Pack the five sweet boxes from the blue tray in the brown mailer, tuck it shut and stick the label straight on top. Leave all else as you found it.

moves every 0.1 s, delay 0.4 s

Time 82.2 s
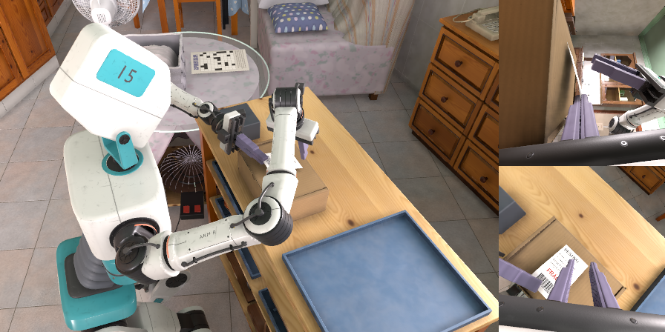C545 R536717476520593531586498448030e512677384 L513721472566505425516402507000e408720567

R499513500
R500510500
hold
hold
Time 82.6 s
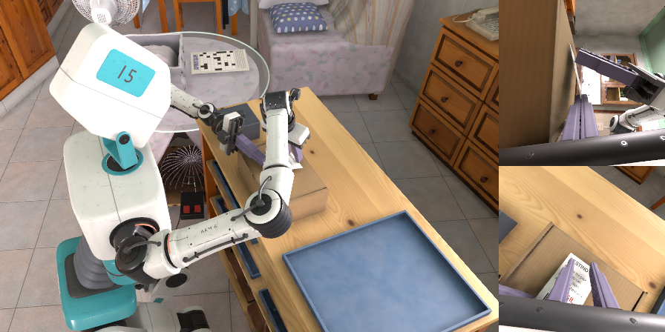C545 R535726481524593528578498438030e512679389 L513722472566505425516402507000e408721567

L499500500500500500513
hold
hold
R500510500
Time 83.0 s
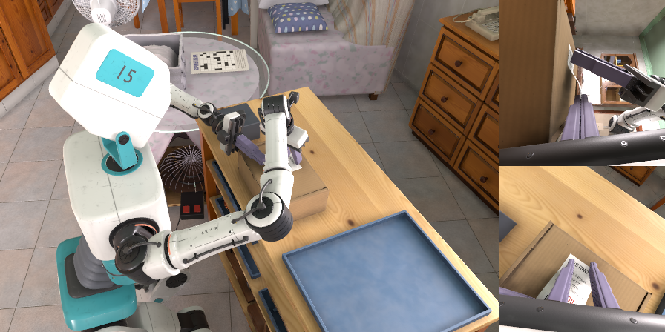C545 R534727481525592529578499438030e513680388 L513722472566505425516402507000e408721567

hold
hold
L498500500
L492500500
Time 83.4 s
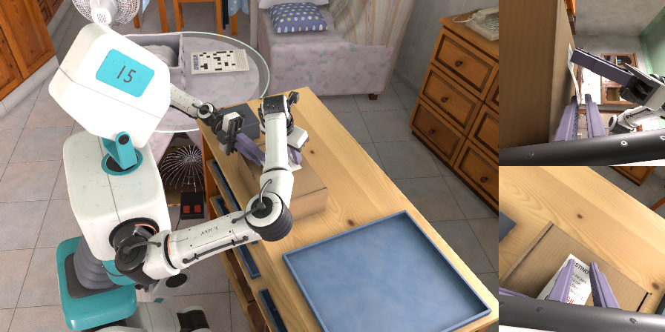C545 R534727481525592529578499438030e513680388 L512722472566505425516402507013e408720567

L486499501
L482498504
L481497511
L483496520
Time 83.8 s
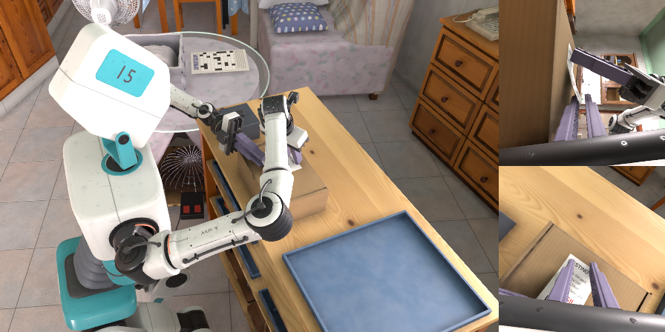C545 R534727481525592529578498438030e513680388 L512722472566505425516402507013e407720568

L488495521
L492496516
L496498509
L499499504
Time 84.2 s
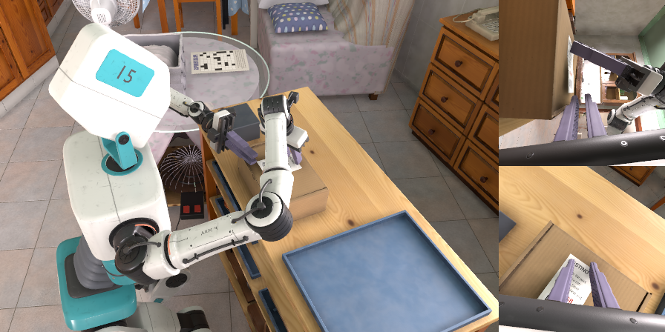C545 R534727481525592529578498438030e513680388 L504721474566505425516402507013e399720569

hold
hold
L501501500
hold
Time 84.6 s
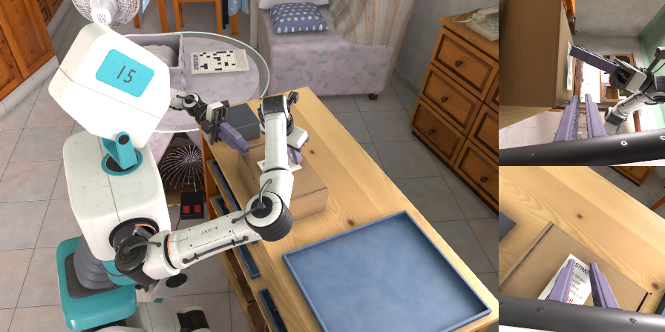C545 R534727481525592529578498438030e513680388 L500719481566505425516402507013e390720568

hold
L502502501
hold
hold
hold
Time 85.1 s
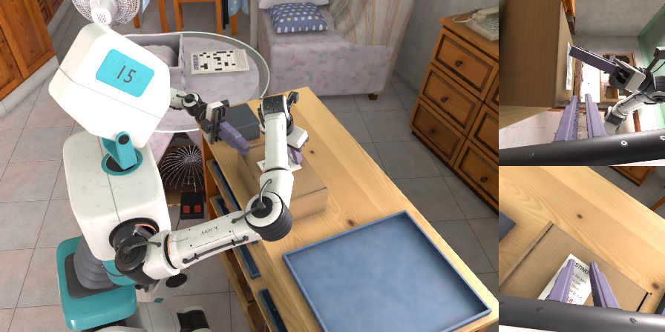C545 R534727481525592529578498438030e513680388 L500719481566505425516402507013e390720568

R500503500 L498496507
R498496499 L494490516
R488493495 L489483527
R479493491 L485478535
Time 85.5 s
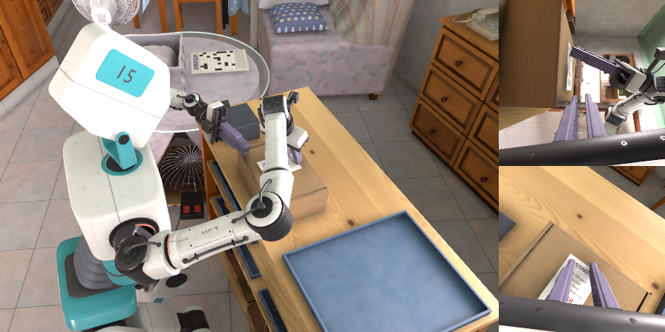C545 R534727481525592529578498438030e513680388 L500719481566505425516402507013e390720568

R480499491 L484476538
R485507493 L485476536
R492511496 L489482528
R497512499 L493488518
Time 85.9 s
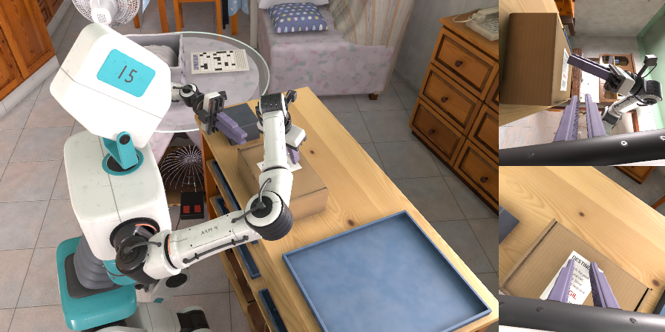C545 R531725480524593528578499438030e512679388 L496714490566505425516402507013e383718568

R500508500 L497494508
R500507500 L500499502
R500501500
R498495499
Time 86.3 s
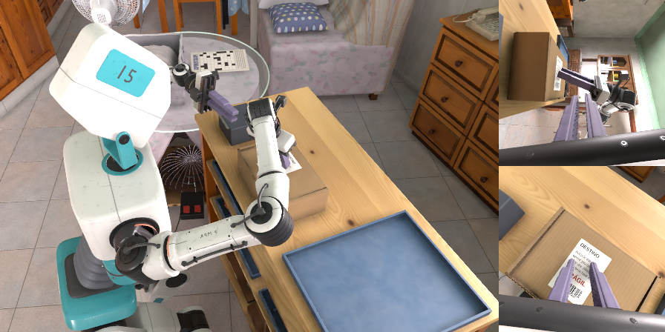C545 R525728477525592529578498438030e512679384 L490705504566505425516402507013e372712566

R488492495
R479494492
R480501492e497493493
R487507494
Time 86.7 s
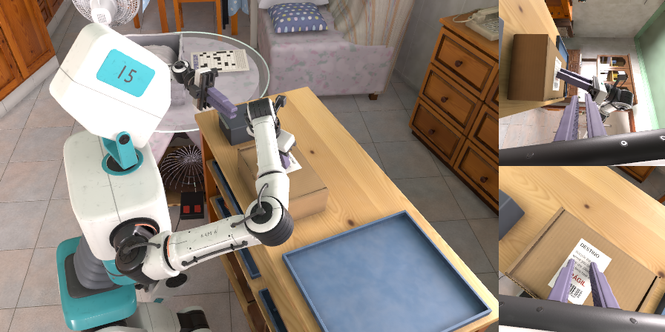C545 R525727477524593528578498438030e512679384 L490704505566505425516402507013e371711565

R493511497
R498512499
R500508500
hold
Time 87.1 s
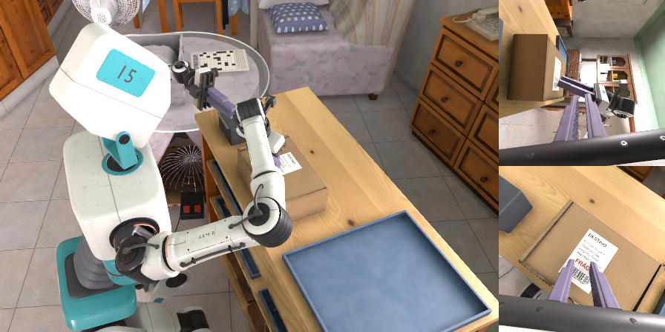C545 R518726474524593529578499438030e511676381 L489704505566505425516402507013e371711566

L501501501
hold
R500507500499500501540 L500500501500500500540
R500500500499500501540 L499497505500500500540
R500490499499500501540 L497492510500500500540
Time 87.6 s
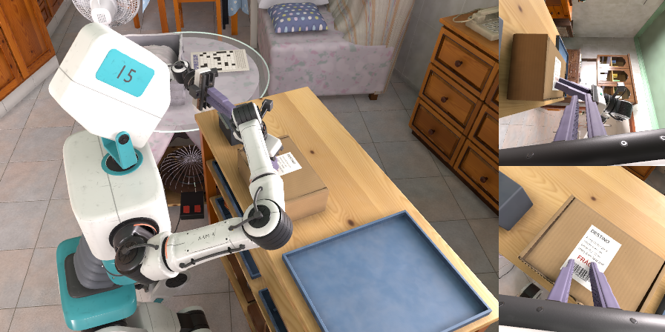C545 R517728473525592529578498438030e512677380 L489704505566505425516402507013e371711566

R503475493500500500540 L494487515500500500540
R505465483500500500540 L491484518500500500540
R510468471500500500540 L493487516500500500540
R514476461500500500540 L496492510500501500540
R516480456500500501540 L498495505500501500540
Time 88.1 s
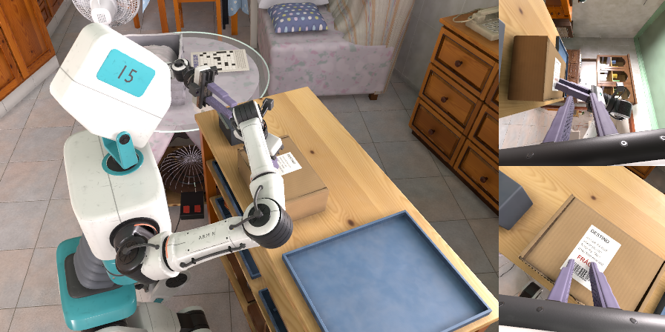C545 R517726473524593528578498438032e511676381 L489702508566505425516402507043e370710565

R516480455499500500539 L499498502500500499524
R514481458499500500500 L500500500
R513483463
R510488472
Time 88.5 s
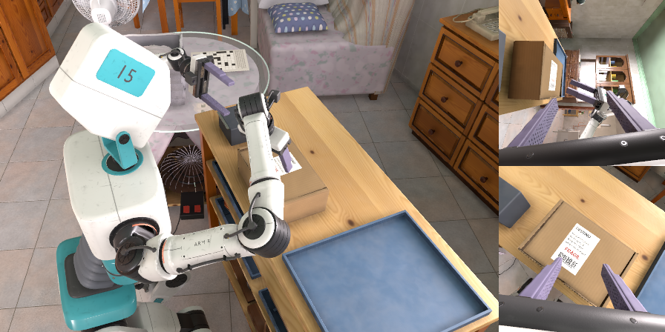C545 R521713461525593529578498438089e509674370 L486697514565505425516402507104e368709564

R506492482e495499488
R503496492e496497494
hold
hold
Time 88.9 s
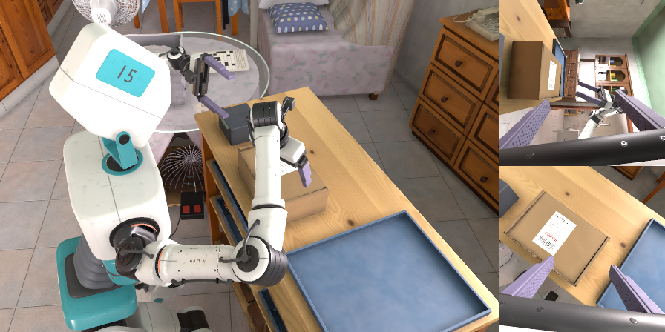C545 R528705443524593529579499438116e507676356 L485696515565505425515401507128e368709564

R500500500
hold
hold
hold
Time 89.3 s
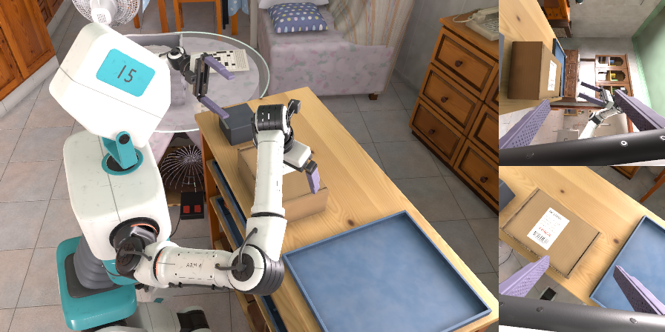C545 R530702438524593528578498438128e505675353 L485696515565505425515401507128e368708564

hold
hold
L499499500
hold
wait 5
